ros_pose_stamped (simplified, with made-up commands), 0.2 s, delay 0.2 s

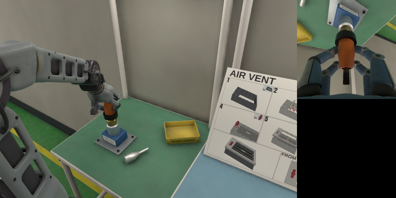R 720 187 193, 49 23 -84, -42 91 0, 34, tips 18 -25 147, 18 25 146, -18 6 141, -18 -7 141. Camera 241 -374 684, 66 50 -55, 57 -82 -6
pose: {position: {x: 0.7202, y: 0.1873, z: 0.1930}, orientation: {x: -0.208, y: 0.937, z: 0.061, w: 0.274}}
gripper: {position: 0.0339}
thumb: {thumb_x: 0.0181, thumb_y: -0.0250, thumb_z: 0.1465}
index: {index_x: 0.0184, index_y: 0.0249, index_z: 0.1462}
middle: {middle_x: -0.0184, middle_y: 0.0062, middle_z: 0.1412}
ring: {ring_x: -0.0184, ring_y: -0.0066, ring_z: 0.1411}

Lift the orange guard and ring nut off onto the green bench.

pose: {position: {x: 0.7203, y: 0.1873, z: 0.2004}, orientation: {x: -0.208, y: 0.937, z: 0.062, w: 0.274}}
gripper: {position: 0.0189}
thumb: {thumb_x: 0.0182, thumb_y: -0.0073, thumb_z: 0.1406}
index: {index_x: 0.0184, index_y: 0.0027, index_z: 0.1383}
middle: {middle_x: -0.0184, middle_y: 0.0023, middle_z: 0.1390}
ring: {ring_x: -0.0184, ring_y: -0.0027, ring_z: 0.1388}
